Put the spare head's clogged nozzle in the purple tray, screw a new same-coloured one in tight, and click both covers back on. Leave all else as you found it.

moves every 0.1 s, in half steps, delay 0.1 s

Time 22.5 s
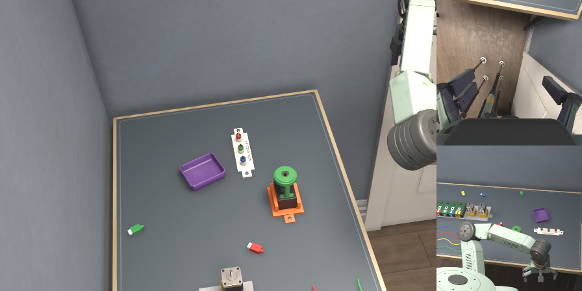C547 R596747529500600500475500597120e579706442

hold
B505499499
B517495495
B533491490
B546487487
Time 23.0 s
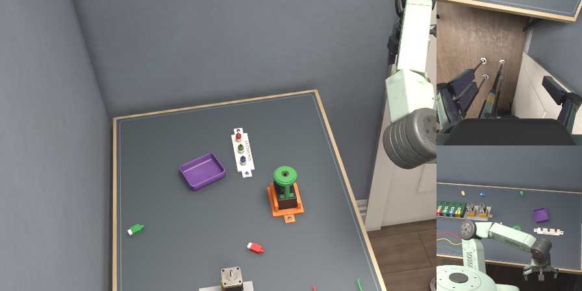C547 R593747530500600500476500597120e577706443

B550486486
B547487487
B535490490
B518495495
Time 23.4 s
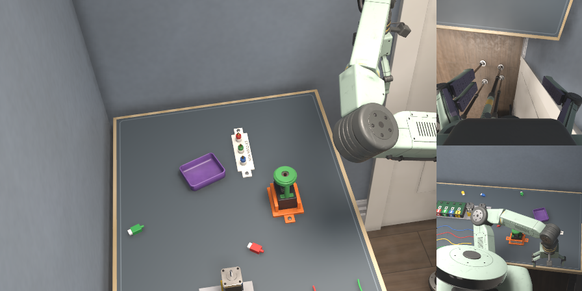C547 R575747534500600500480500598120e555706449

hold
hold
hold
hold
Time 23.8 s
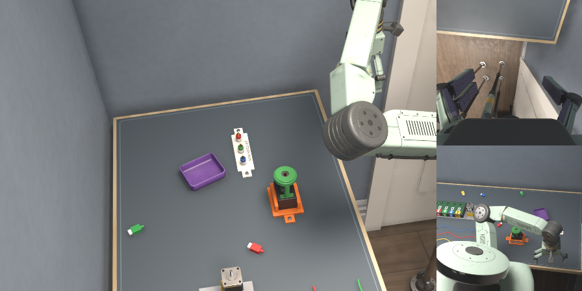C547 R571747536500600500480500598120e550706450

hold
hold
R487500484500492500460
R472500467500482500460
R453500443500468500460
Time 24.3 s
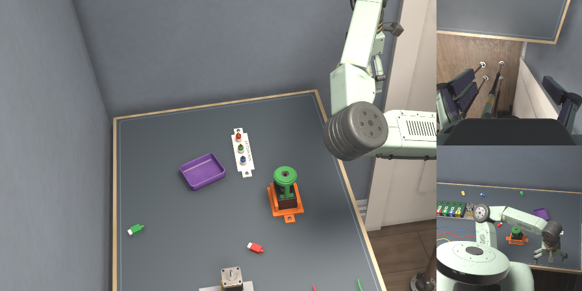C547 R571747535500600500480500598120e550706449

R440500428500456500462
R434500418500444500500
R432500415500436500500
R430500417498432500500
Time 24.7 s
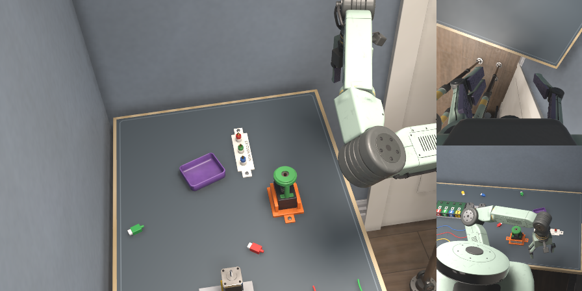C547 R559747521500600501451500587089e557709433

R432500419498430500500
R432500419498430500500
R432500419498430500500
R430500417498430502500
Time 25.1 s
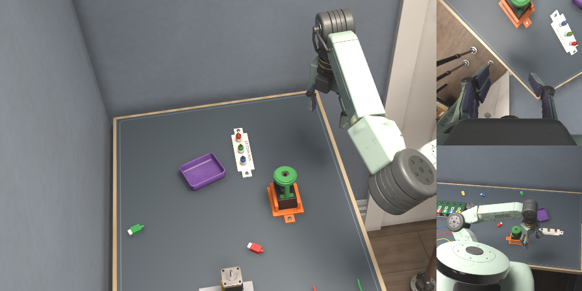C547 R547747506501600500419500559076e568710419

R432500417498434502500
R437500422500442500500
R438502428500450500500
R451512442498462500500
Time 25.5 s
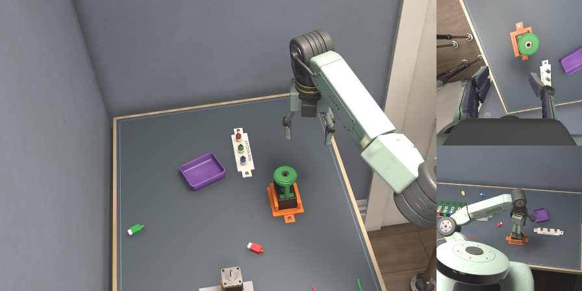C547 R532747487501600500400501509076e578709412

R466520459498474502500
R482524479498486502500
R492520491500494502500
R498512500
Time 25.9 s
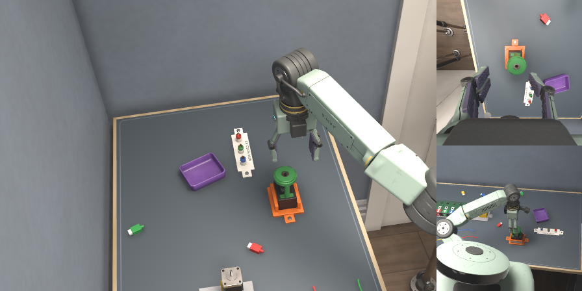C547 R524751477500600500401500488076e580710410

hold
hold
hold
hold
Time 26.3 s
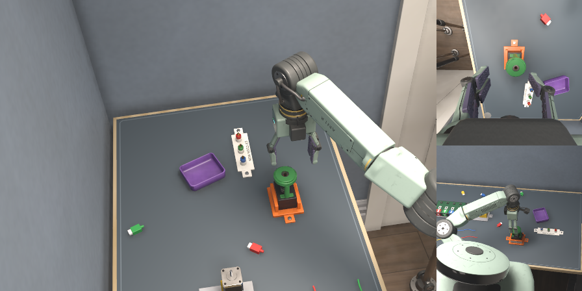C547 R524752477500600500401500487076e580711409

R494516501
R488534500
R482548501
R480550502
R484550501
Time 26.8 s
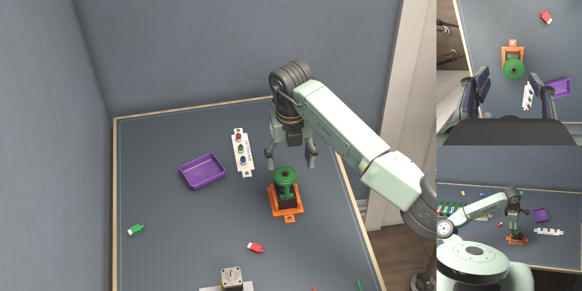C547 R521758477500600500401500487076e579713409

R490548500
R496540501
R498526500
R500512500
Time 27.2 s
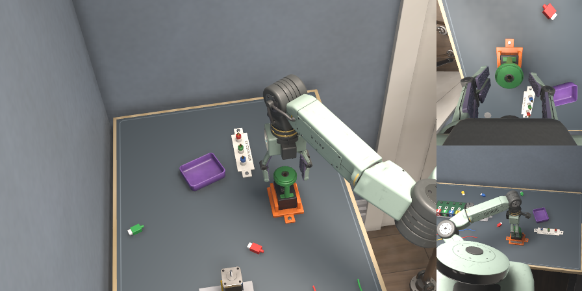C547 R519768477500600500401500487076e577718409

hold
hold
R500500500500500500460
R500500500500502500460
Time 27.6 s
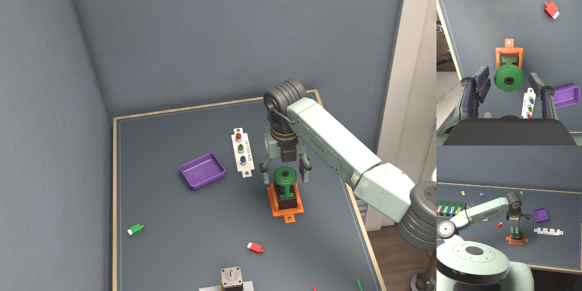C547 R519769477500600500401500487076e577719408

R500500500500502500460
R500500500500500500460
R500500500500500500460
R500500500500500500460
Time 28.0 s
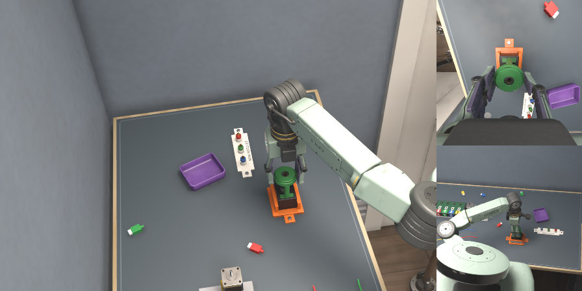C547 R519769477500600500401500488054e577719408

R500500500500500500490
R500500500500500500490
R500500500500500500490
hold
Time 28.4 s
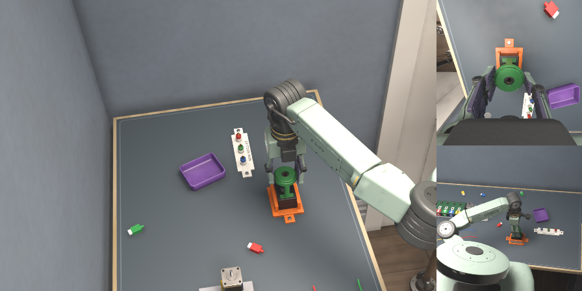C547 R519769477500600500401500488053e577719408

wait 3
R500492500
R500482500
R500470500
R500458500
R498448500
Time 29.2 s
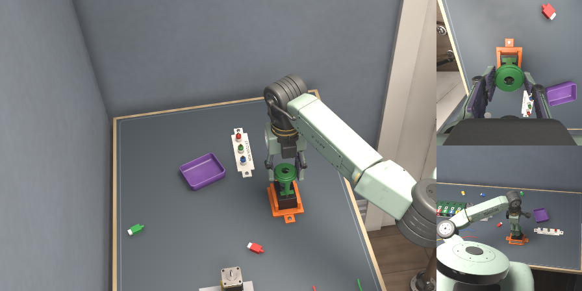C547 R519765477500600500401500488053e577717409

R500434498
R505434493
R509446482
R520470454
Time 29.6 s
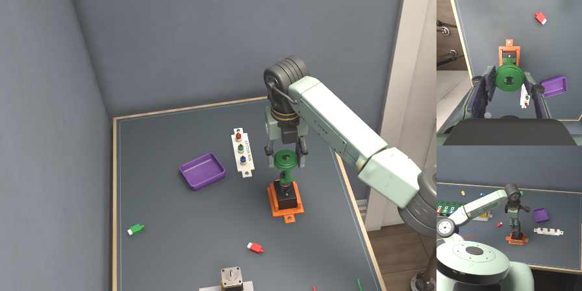C547 R520753476500600500401500488053e578712410

R533490423
R542510407
R544526405
R539546414498500498500e576528458
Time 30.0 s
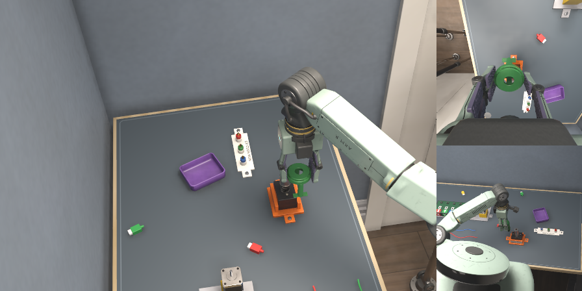C547 R526751461499600501401499488053e589713403

R535564425e579510467
R525580447e563512476
R516586465e541526480
R507580482e518538485
